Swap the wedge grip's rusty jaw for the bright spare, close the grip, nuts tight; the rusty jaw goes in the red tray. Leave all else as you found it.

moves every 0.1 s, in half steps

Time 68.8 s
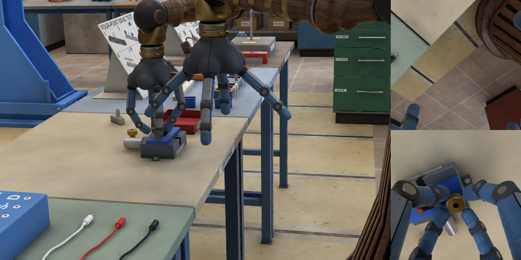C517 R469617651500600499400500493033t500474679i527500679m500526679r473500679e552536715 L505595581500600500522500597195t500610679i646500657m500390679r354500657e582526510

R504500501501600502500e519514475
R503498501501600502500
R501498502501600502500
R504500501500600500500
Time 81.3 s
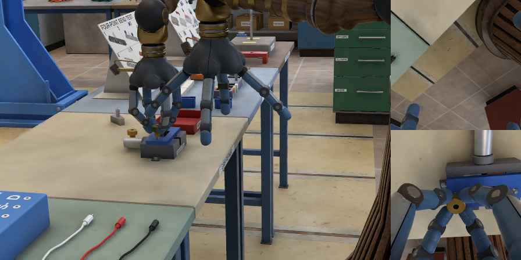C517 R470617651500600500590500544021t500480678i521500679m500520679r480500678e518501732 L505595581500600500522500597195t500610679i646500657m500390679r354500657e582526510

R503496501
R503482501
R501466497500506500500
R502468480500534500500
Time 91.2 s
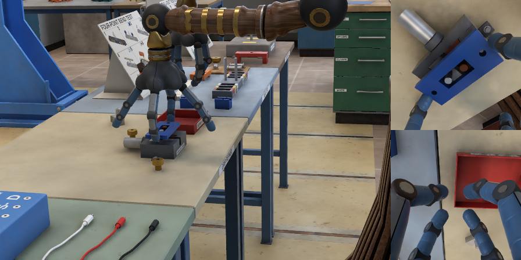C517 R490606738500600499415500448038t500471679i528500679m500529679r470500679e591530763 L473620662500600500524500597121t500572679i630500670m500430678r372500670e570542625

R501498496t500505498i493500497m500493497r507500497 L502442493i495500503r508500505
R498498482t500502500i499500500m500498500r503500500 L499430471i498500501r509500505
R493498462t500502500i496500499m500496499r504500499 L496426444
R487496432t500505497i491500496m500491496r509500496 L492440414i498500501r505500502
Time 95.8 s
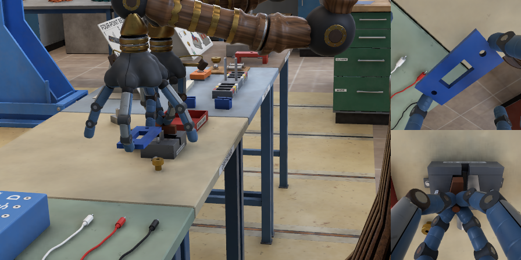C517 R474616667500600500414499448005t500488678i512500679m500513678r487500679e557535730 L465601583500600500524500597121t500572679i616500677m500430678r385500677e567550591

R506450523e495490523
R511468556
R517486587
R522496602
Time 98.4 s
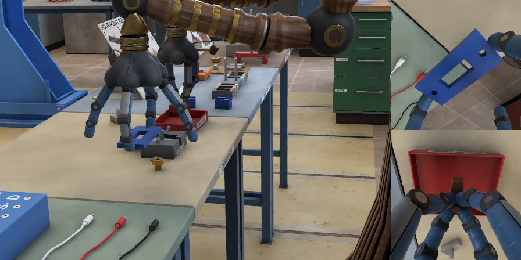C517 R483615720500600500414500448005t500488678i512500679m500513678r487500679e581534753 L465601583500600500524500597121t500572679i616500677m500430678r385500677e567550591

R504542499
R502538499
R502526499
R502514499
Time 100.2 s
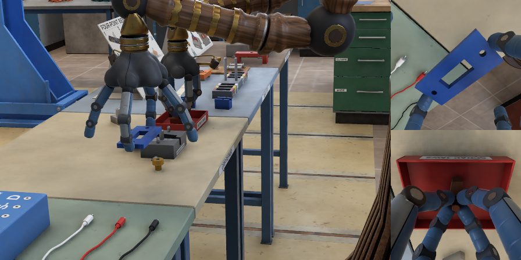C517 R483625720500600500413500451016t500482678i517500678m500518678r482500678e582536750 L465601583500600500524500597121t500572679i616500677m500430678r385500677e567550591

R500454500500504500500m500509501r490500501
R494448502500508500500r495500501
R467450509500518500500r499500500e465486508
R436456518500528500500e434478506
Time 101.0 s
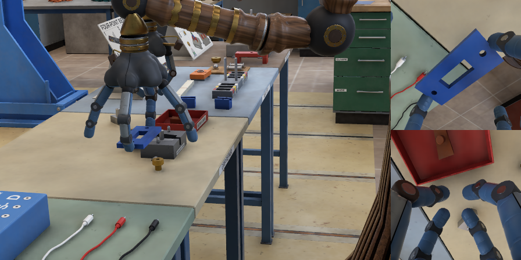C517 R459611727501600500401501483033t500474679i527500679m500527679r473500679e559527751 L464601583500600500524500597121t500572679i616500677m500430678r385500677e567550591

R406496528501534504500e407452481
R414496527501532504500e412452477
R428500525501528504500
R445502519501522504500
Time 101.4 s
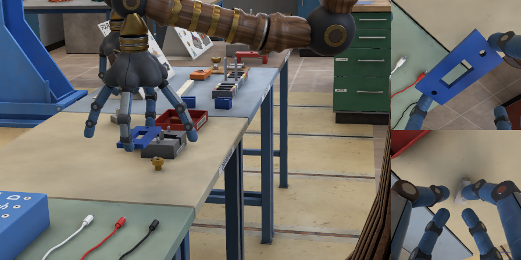C517 R441611733502600500400502506034t500474679i527500679m500527679r473500679e540517746 L465601583500600500524500597121t500572679i616500677m500430678r385500677e567550591

R466508512501514504500
R484512508501508504500
R498508505501504502500
hold
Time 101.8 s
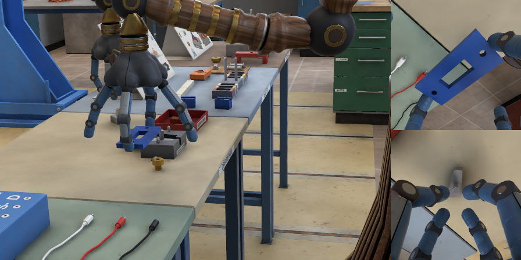C517 R434613735501600500401501515034t500474679i527500679m500527679r473500679e535514742 L464601583500600500524500597121t500572679i616500677m500430678r385500677e567550591

R504498501
hold
hold
hold
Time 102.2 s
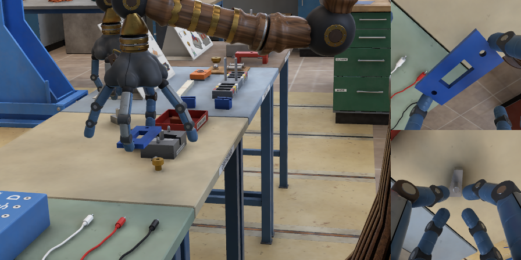C517 R434613735500600500401500515034t500474679i527500679m500527679r473500679e535514743 L465601583500600500524500597121t500572679i616500677m500430678r385500677e567550591

R501514497t500505500i495500500m500495500r505500500
R503532497500502500500
R503546497t500505500i495500500m500494500r505500500
R504552499501502502500t500505500i494500500m500494500r505500500
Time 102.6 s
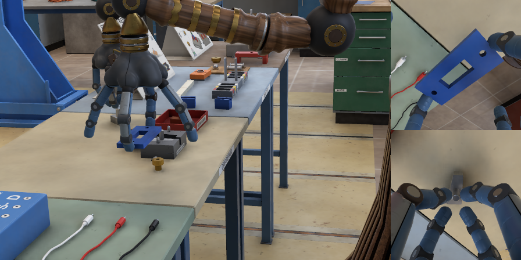C517 R434620735501600500401501516024t500479679i523500679m500522679r477500679e533514739 L465601583500600500524500597121t500572679i616500677m500430678r385500677e567550591

R504542499t500505500i494500500m500494500r505500500
R504526499t500505500i494500500m500494500r505500500
R503510501t500505500i494500500m500494500r506500500
Rt500505500i494500500m500493500r506500500
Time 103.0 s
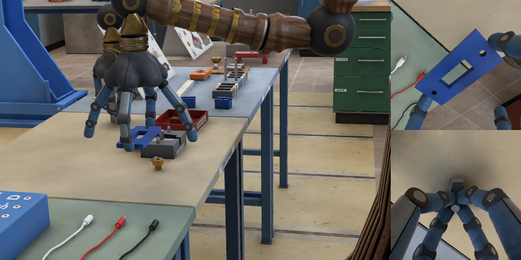C517 R434627735500600500401500517011t500485679i516500680m500516680r483500679e530514735 L464601583500600500524500597121t500572679i616500677m500430678r385500677e567550591

Rt500501500i494500499m500493499r506500499
Rt500502499i497500499m500497498r502500499
Rt500511493i485500490m500484490r514500491
R504498499t500520488i472501481m500472481r527500482
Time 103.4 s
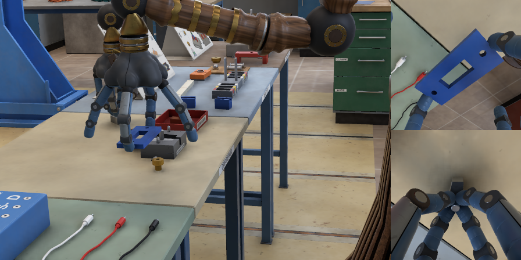C517 R434627735500600500401500517007t500486679i513499679m500513680r487500679e530514735 L465601583500600500524500597121t500572679i616500677m500430678r385500677e567550591

Rt500526483i464501473m500463472r535500474
hold
hold
R504494499t500524484i466500474
hold
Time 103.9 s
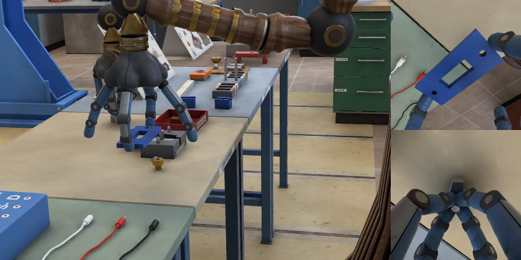C517 R434627735500600500401500517005t500488678i512500679m500512679r487500678e531514735 L465601583500600500524500597121t500572679i616500677m500430678r385500677e567550591

hold
hold
R504478499
R504460499
R506446498500498500500
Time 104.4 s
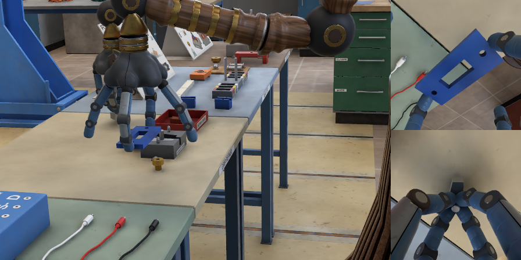C517 R434623735500600500401500517005t500488678i512500679m500512679r487500678e533515738 L464601583500600500524500597121t500572679i616500677m500430678r385500677e567550591

R508438493500494500500e514498529
R521436469501486502500e527508531
R537440441501478502500e539520522
R551458415501474502500e543532509
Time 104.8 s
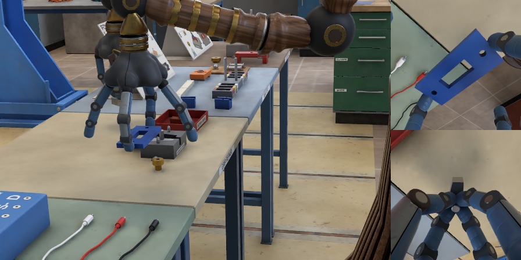C517 R438610728498600501400498507005t500488678i512500679m500512679r487500678e542519745 L464601583500600500524500597121t500572679i616500677m500430678r385500677e567550591

R559478402501472502500e540536495
R563492394501470502500e537534485
R562496392501470502500e531530481
R563500394503470503500e526528478
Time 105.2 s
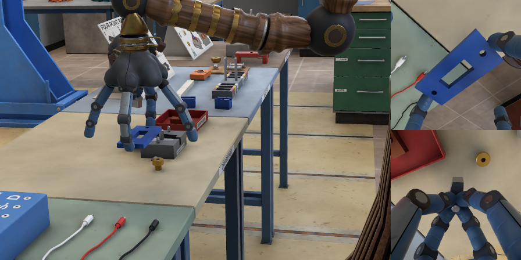C517 R451607706495600501401495485005t500488678i512500679m500512679r487500678e552527743 L465601583500600500524500597121t500572679i616500677m500430678r385500677e567550591

R563500394503470503500e524524477
R563498394503472501500e519520476
R561498395503472501500e512518475
R560498397503472503500e509516476
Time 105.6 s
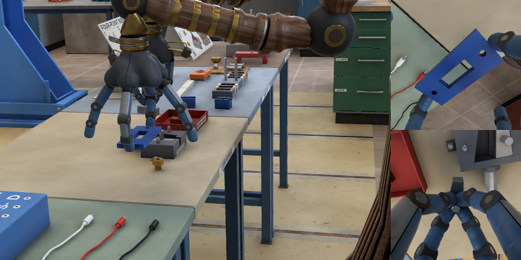C517 R464607683492600502407493463005t500488678i512500679m500512679r487500678e558533738 L465601583500600500524500597121t500572679i616500677m500430678r385500677e567550591

R558500404503474503500e505512477
R545514428501480502500
R527530457500486500500
R513532481500492500500
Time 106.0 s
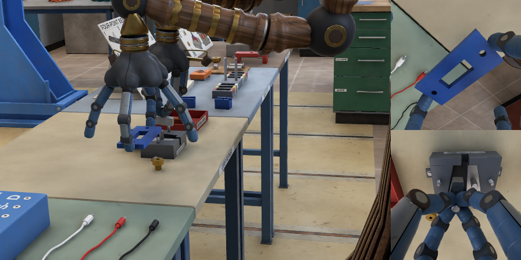C517 R473610667489599503414492450005t500488678i512500679m500512679r487500678e559535733 L465601583500600500524500597121t500572679i616500677m500430678r385500677e567550591

R506526494
R504512501
R503502503
hold
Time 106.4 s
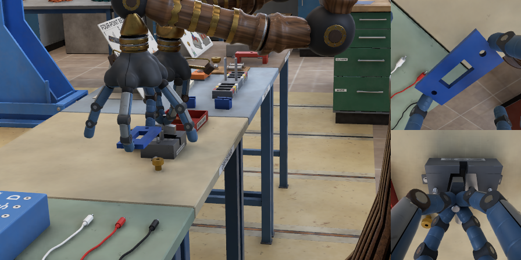C517 R474615666490599502415492448005t500488678i512500679m500512679r487500678e560536732 L465601583500600500524500597121t500572679i616500677m500430678r385500677e567550591

hold
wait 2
R503498501i466499475m501463472
R501500502
hold
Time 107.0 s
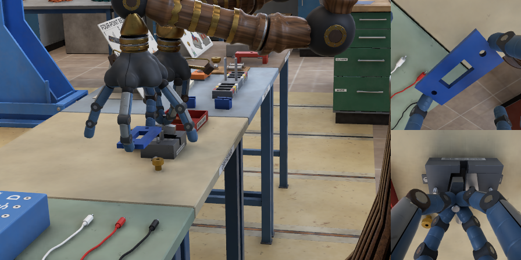C517 R474615666490599502415492448005t500487678i512500679m500512679r487500678e560536732 L465601583500600500524500597121t500572679i616500677m500430678r385500677e567550591

hold
hold
R503498501
R504504501499500503500
R504508499
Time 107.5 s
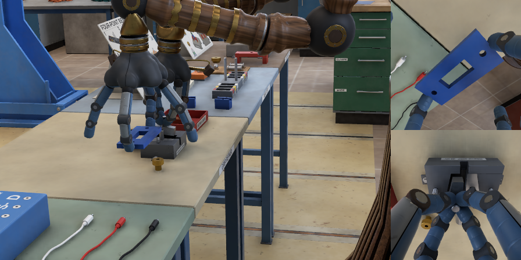C517 R474616666489599502415492448005t500487678i512500679m500512679r487500678e561536732 L465601583500600500524500597121t500572679i616500677m500430678r385500677e567550591

R502508499499500503500
R503504501
R506502500
R506500500
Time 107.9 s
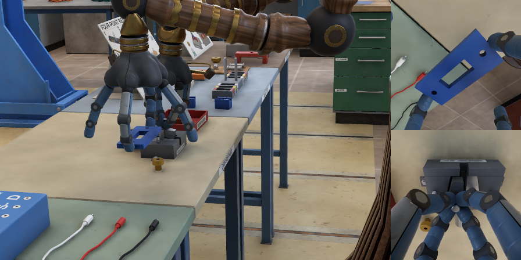C517 R474618666488599501415490448005t500487678i512500679m500512679r487500678e562537732 L465601583500600500524500597121t500572679i616500677m500430678r385500677e567550591

R506500500
R506498500499500498500
R504498499498500494500
R500500500499500492500
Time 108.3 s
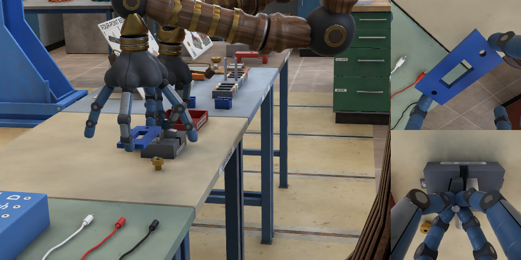C517 R475618666491600501415492448005t500487678i512500679m500512679r487500678e562537732 L465601583500600500524500597121t500572679i616500677m500430678r385500677e567550591

R499502503499500492500
R499502504497500492500
R499502504497500492500
R499504504498500494500
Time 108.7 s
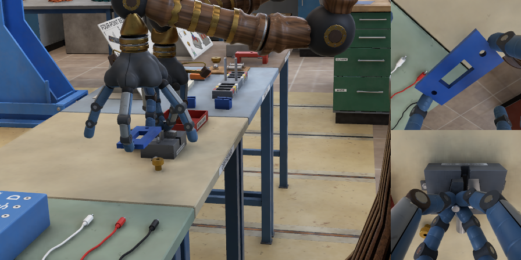C517 R474620667497600500415497448005t500487678i512500679m500512679r487500678e558535731 L465601583500600500524500597121t500572679i616500677m500430678r385500677e567550591

R499506504499500496500
R501508504
R501508502
R503508501
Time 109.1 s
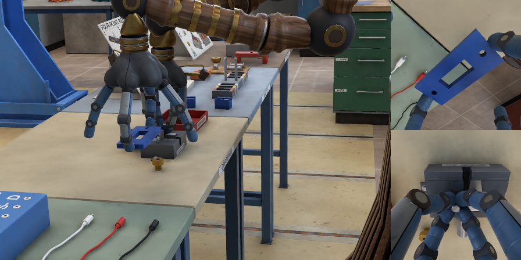C517 R474622667498600499414498448005t500487678i512500679m500512679r487500678e557535731 L465601583500600500524500597121t500572679i616500677m500430678r385500677e567550591

R503508501
R502508499
hold
hold
R503496501
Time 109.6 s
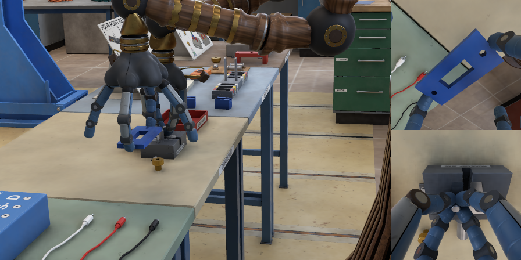C517 R474623667498600499414498448005t500487678i512500679m500512679r487500678e557535730 L465601583500600500524500597121t500572679i616500677m500430678r385500677e567550591

hold
R502498499
hold
R503496501
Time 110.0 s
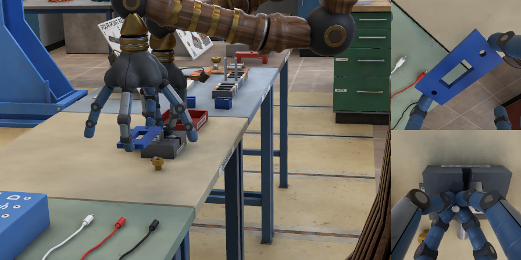C517 R474623667498600499414498448005t500487678i512500679m500512679r487500678e557535730 L465601583500600500524500597121t500572679i616500677m500430678r385500677e567550591

hold
hold
hold
R502498499500498500500t500521487i471499480m500468477r529499480
R502500499t500509495i487500493m500485492r513500493
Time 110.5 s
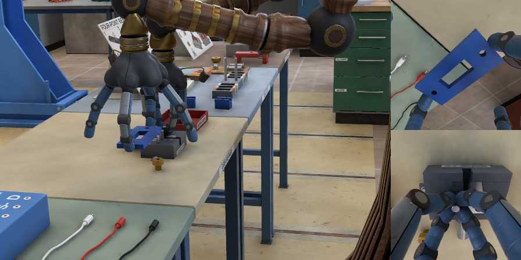C517 R474623667498600499415498448005t500487679i512500679m500512679r487500678e557535730 L465601583500600500524500597121t500572679i616500677m500430678r385500677e567550591

R503500501500496500500t500499500i501500500m500501500r499500500
hold
R503500501500498500500t500499499i501500499m500501499r499500499
R503498501500496500500t500498499i501500499m500501499r498500499
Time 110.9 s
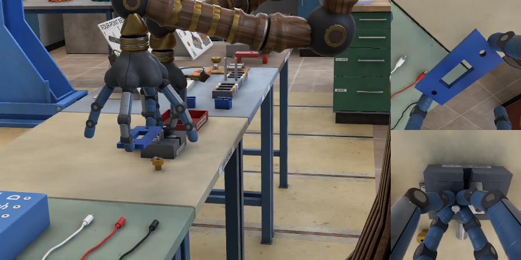C517 R474623667498600499416498446010t500485679i515500679m500515680r485500679e557535730 L465601583500600500524500597121t500572679i616500677m500430678r385500677e567550591

R503482501t500496499i504500499m500504499r496500499
R503464501500498500500t500490500i511500500m500512499r490500500 L505498502
R503450503500490500500t500486501i515500500m500516500r486500501 L508496516
R506440513500478500500t500486501i515500501m500515501r485500501 L509496537
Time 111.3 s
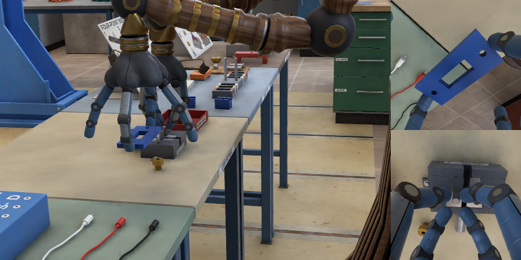C517 R474617667498600499419498442030t500475678i524500678m500525678r476500678e557534732 L465601584500600500524500597121t500572679i616500677m500430678r385500677e567550591

R511440545502458499500e495474559 L513498568
R519450580502438499500m500504500e502464586 L515498592
R526468607501428497500e515456599 L516498609
R529484617501424497500e520450601 L517498617
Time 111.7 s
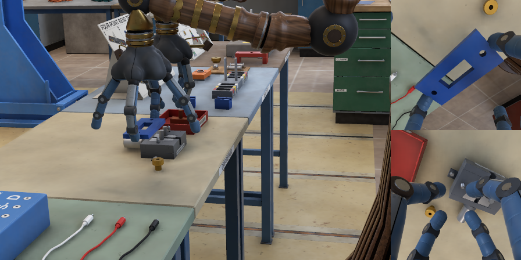C517 R477606682498600499449498414047t500466679i534500679m500533679r466500679e559528749 L467601602500600500524500597121t500572679i616500677m500430678r385500677e569550594

R528494619501424497500e520444601 L517498617
R528500619501424497500 L517498617
R528500619501422497500 L516498615
R529498615501424497500 L514498614
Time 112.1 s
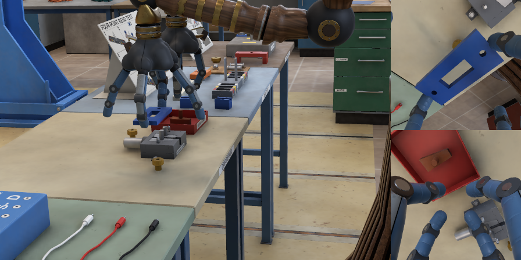C517 R483606708498600499506499400048t500466679i534500679m500533679r466500679e565515771 L470601629500600500524500597121t500572679i616500677m500430678r385500677e571548608

R527498611501428497500 L514504614
R525498605501432497500 L513512612
R522496588501442497500 L512526604e503476564
R517496568501452497500 L511538589
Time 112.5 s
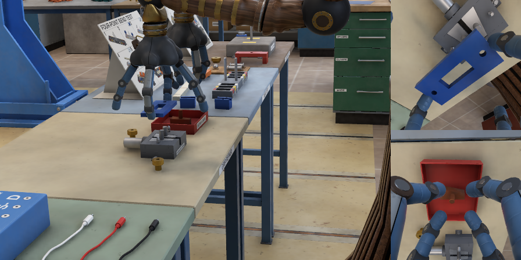C517 R488606731500600500554500416048t500466679i534500679m500533679r466500679e571501786 L472604653500600499524501597121t500572679i616500677m500430678r385500677e571543622

R514498546502466499500 L511548562
R510498528500480500500 L507552532
R506498511 L503544509
L502528499
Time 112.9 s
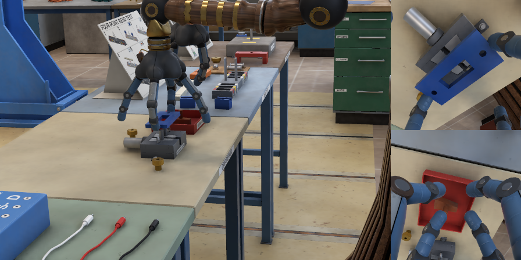C517 R490606739500600499568500427048t500466679i534500679m500533679r466500679e572496790 L473615663500600499524501597121t500572679i616500677m500430678r385500677e571542626

R501498497502500499500 L503512497
Lm500533494
hold
hold
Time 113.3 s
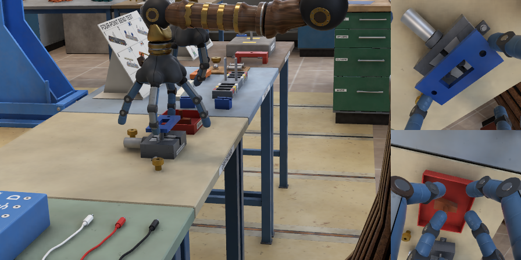C517 R490606739500600500568500427048t500466679i534500679m500533679r466500679e572496790 L473617663500600500524500597121t500571679i616500677m500430679r385500677e571542626

hold
hold
L500498494
R501496496
L500498494
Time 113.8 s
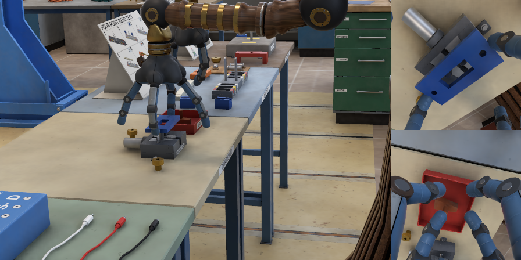C517 R490606739500600500568500427048t500466679i534500679m500533679r466500679e572496790 L473617663500600500524500597121t500571679i616500677m500430679r385500677e571542625

R502498495
hold
hold
L502498499
L502504499
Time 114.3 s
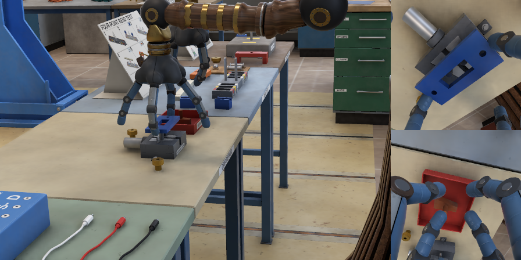C517 R490606738500600500568500427048t500466679i534500679m500533679r466500679e572496790 L473617663500600500524500597121t500571679i616500677m500430679r385500677e571542625

L502508499499500503500
L501508497
L501508497
L501508497
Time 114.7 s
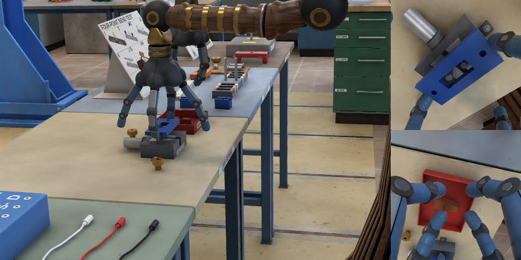C517 R490606738500600500568500427048t500466679i534500679m500533679r466500679e572496790 L473619663499600499524501597121t500571679i616500677m500430679r385500677e571542625

L504508499
L504506499
L501506497
L501508497
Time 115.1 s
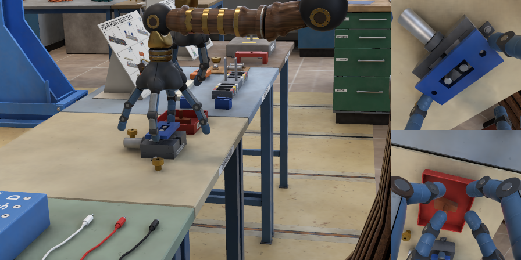C517 R490606738500600500568500427048t500466679i534500679m500533679r466500679e572496790 L473622663499600499524501597121t500571679i616500677m500430679r385500677e570542625

L501508497
L501508497
L502508499
L504508499
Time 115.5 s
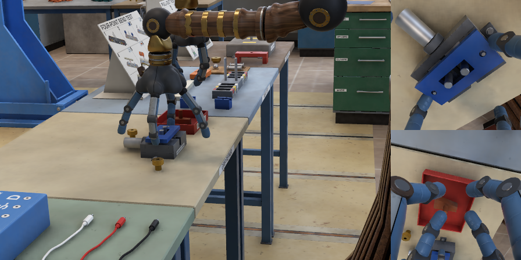C517 R490606738500600500568500427048t500466679i534500679m500533679r466500679e572496790 L473624663499600499524501597121t500571679i616500677m500430679r385500677e570542625

L503508497
hold
hold
hold
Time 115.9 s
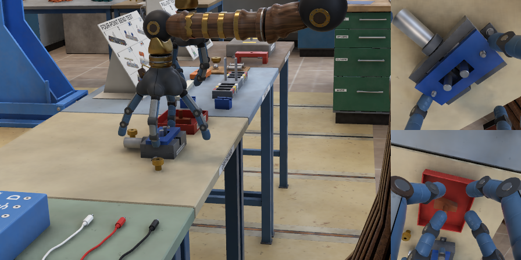C517 R490606738500600500568500427048t500466679i534500679m500533679r466500679e572496790 L473625663499600499524501597121t500571679i616500677m500430679r385500677e570542624

L501500497500502500500t500487498m500519498
Lt500499500m500502500
L501500497500504500500t500501500m500499500
Lt500501500m500499500
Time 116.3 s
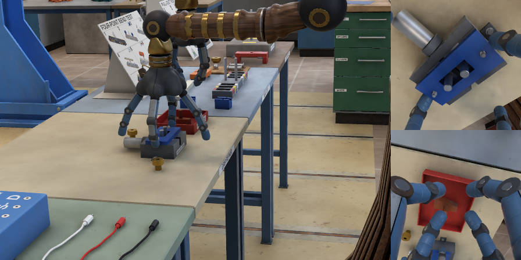C517 R490606738500600500568500427048t500466679i534500679m500533679r466500679e572496790 L473625663499600499526501597125t500573679i616500677m499428679r385500677e570542624

L502498499500504500500t500501500m501499500
L502494499t500502501m501498500
L503482497t500513501i511500494m501488500r488500494
L503468497t500519501i517500491m500480500r483500491
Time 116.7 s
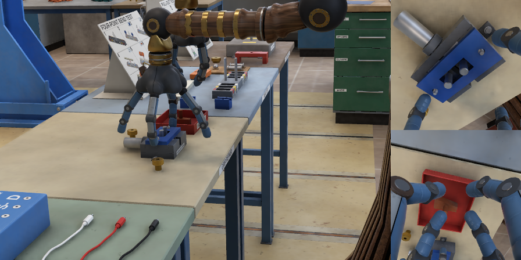C517 R490606738500600500568500427048t500466679i534500679m500533679r466500679e572496790 L473623663499600499528501596142t500583680i622500674m500421679r378500674e570543624

L501454497t500516500i523500486m500484500r483500490
L502446495t500508499i516500489m500493500r484500489
L502436482t500501499i510500492r487500490e503496509
R501498496 L502430463t500498499i505500496r490500492
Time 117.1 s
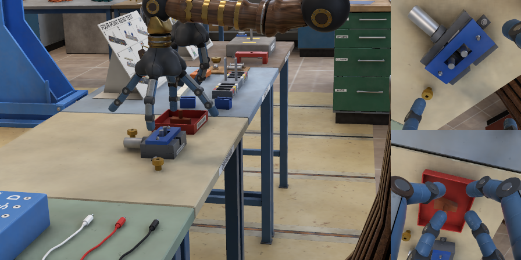C517 R490606738500600500568500427048t500466679i534500679m500533679r466500679e572496790 L473610660499600500528501596164t500593679i640500663m500409679r359500661e572543624

R497498480500496500500 L505438433t500497500r494500495
R495498460500492500500 L505454403t500498500i505500496
R490498427500486500500 L504472387499498498500i503500497r498500499
R485498406500480500500 L505486384e498520433
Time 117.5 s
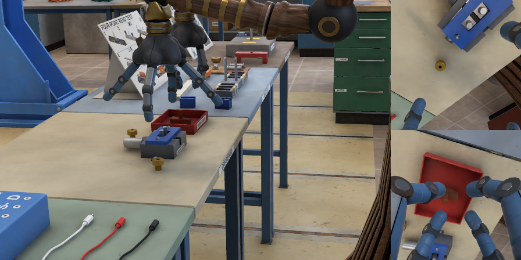C517 R488606727500600500574499432048t500466679i534500679m500533679r466500679e567497787 L473601640498600499527501596162t500591679i644500660m500409679r354500657e573547612

R485498408500480500500 L506496399i503500497
R488498422501482502500 L506500418
R491498429501484502500 L507500428e496508453
R489498425500484500500 L506498426501498497500e511500496
